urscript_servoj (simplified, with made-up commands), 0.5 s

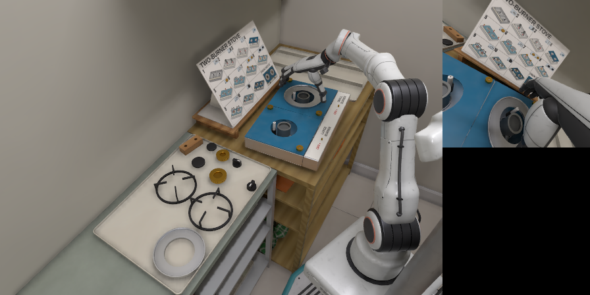R joints 35 24 80 18 62 -81, 676 -285 110, 2 -1 -100, 97 23 2, 136, tips 21 -33 165, 30 165 166, 6 166 167, -18 167 162, -40 163 135. Torso joints 353. Base. Camera -77 595 942, 60 -36 -71, -58 -81 -8
servoj([0.6037, 0.4174, 1.3989, 0.3097, 1.0806, -1.4073])
rq_move(0)
set_thumb([0.021, -0.033, 0.165])
set_index([0.030, 0.165, 0.166])
set_middle([0.006, 0.166, 0.167])
set_ring([-0.018, 0.167, 0.162])
set_little([-0.040, 0.163, 0.135])
set_torso([0.353])
set_base([0.000, 0.000, 0.0000])

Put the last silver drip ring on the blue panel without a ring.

servoj([0.4093, 0.1169, 1.7768, 0.2630, 0.8285, -1.0428])
set_thumb([0.021, -0.034, 0.164])
set_little([-0.040, 0.163, 0.134])
set_base([0.000, 0.000, -0.0001])
